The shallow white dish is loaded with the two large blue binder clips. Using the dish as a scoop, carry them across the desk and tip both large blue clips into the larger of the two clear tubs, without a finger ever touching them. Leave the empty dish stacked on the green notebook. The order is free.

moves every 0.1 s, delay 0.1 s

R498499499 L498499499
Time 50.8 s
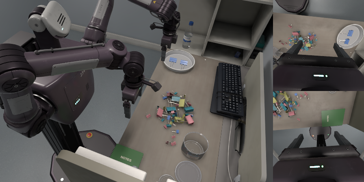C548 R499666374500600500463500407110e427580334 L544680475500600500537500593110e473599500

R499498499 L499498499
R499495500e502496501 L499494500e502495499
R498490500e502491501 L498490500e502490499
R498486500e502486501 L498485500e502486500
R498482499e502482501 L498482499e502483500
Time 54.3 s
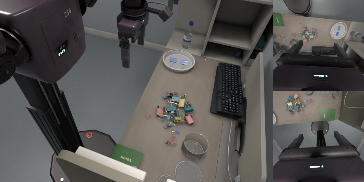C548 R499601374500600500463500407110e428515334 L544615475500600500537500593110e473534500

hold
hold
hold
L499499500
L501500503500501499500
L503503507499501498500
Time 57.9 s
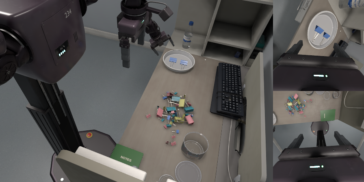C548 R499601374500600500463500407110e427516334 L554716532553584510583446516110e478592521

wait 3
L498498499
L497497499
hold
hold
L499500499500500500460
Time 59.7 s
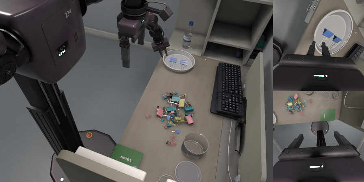C548 R499601374500600500463500407110e427516334 L554731534536593504593464510022e485606515

L501517501500502503500
L502516501
L502514501
L502513500
L502512500
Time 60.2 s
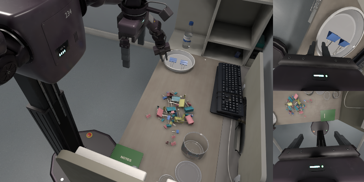C548 R499601374500600500463500407110e427516334 L555742535530595502595470508022e489618506

L502509499
L501504499
hold
hold
L498498499500500500478
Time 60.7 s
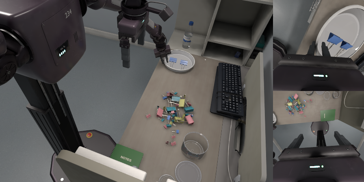C548 R500601374500600500463500407110e427516334 L557746535530595502595470508022e491626500

hold
hold
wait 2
L498498499
hold
hold
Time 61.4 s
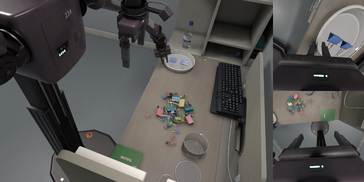C548 R499601374500600500463500407110e427516334 L557746535530595502595470508019e491626500

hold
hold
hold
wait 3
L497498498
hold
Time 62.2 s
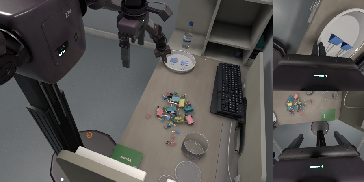C548 R499601374500600500463500407110e427516334 L557746535530595502595470508003e491626500

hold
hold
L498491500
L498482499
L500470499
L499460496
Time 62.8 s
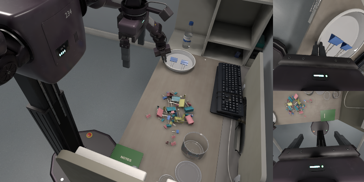C548 R500601374500600500463500407110e427516334 L556743535530595502595470508004e490620504

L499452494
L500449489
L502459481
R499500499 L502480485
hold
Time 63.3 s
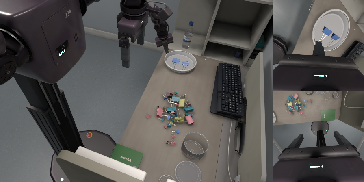C548 R499601374500600500463500407110e427516334 L557719530530595503595470508000e484598517

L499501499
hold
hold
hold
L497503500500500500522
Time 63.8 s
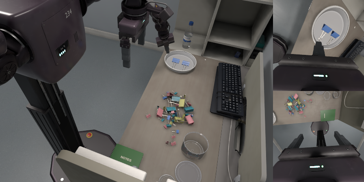C548 R500601374500600500463500407110e427516334 L558719529530595502595470508000e484598517

L497509502
L497514503
L497515504
L497515504
L498515504
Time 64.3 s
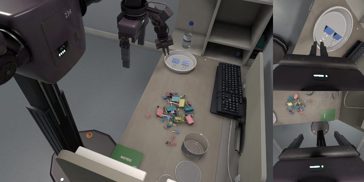C548 R500601374500600500463500407110e427516334 L557725530530595502595470508019e485602515

L498515503
L498516502
L499516502
L500515502501499500500
L501515501
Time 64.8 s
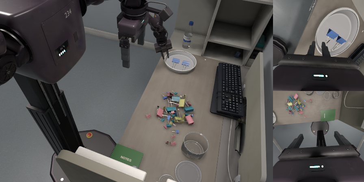C548 R499601374500600500463500407110e427516334 L556734532530595502595470508022e488611511

L501515501
L501514501
L502512501
L502511500
L501510500
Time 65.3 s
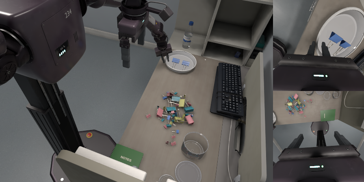C548 R500601374500600500463500407110e427516334 L558743533530595503595470509022e491621503

L500505499
hold
hold
L498498499500500499478
hold
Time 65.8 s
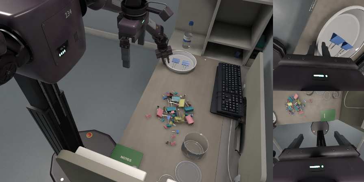C548 R500601374500600500463500407110e427516334 L559746534530595503595470508022e492627498

hold
hold
hold
hold
hold
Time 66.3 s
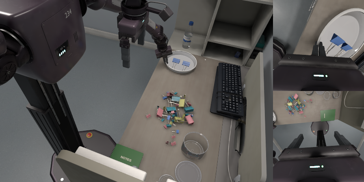C548 R500601374500600500463500407110e427516334 L559746534530595503595470509002e492627498

hold
L498491499
L498482499
L499470500
L499461497500501500500
L500451497499503500500
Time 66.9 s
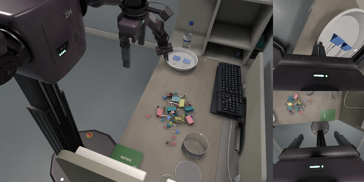C548 R500601374500600500463500407110e427516334 L559738533530595503595470508002e490618506

L501447494499506499500
L505451485499510499500
L509458475499514500500
R499500499 L512468470500517500500
L514477469500518499500
